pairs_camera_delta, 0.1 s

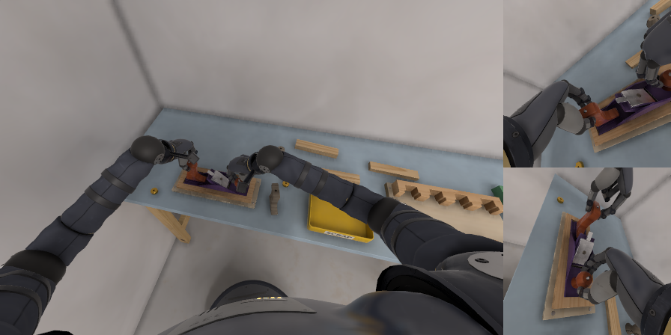R -44 51 720, 0 58 82, -81 -48 34, 29, tips 14 23 124, 24 67 126, 7 67 125, -10 43 56, -22 42 51. L -213 -12 701, -1 56 83, -20 81 -55, 19, tips 14 -28 124, 23 -62 125, 5 -62 125, -10 -43 56, -22 -42 51. Base. Head -9 55. Camera 679, 0 -58 -81

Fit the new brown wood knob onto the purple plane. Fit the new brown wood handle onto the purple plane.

R: position x=+0 y=+0 z=+1 grip=-15 thumb thumb_x=+2 thumb_y=+22 thumb_z=-6 index index_x=-2 index_y=-14 index_z=-4 middle middle_x=+0 middle_y=-9 middle_z=-3 ring ring_x=+0 ring_y=+0 ring_z=+0 little little_x=+0 little_y=+0 little_z=+0 | L: position x=+0 y=+1 z=+2 rotation rx=-0.3 ry=+0.0 rz=+0.0 grip=-15 thumb thumb_x=+1 thumb_y=-20 thumb_z=-6 index index_x=-1 index_y=+9 index_z=-3 middle middle_x=+0 middle_y=+11 middle_z=-5 ring ring_x=+0 ring_y=+1 ring_z=+0 little little_x=+1 little_y=+0 little_z=+0 | base forward=+0 left=+0 turn_left=+0.0
